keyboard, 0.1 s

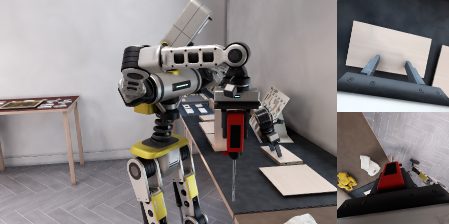R 169 264 758, 0 100 0, -99 0 15, 42. L 531 602 1428, 38 92 5, 12 0 -99, 70. Base. Camera 1432, -1 25 97, 100 3 0

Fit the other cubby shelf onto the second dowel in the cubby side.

R> x10 L> a3 r1
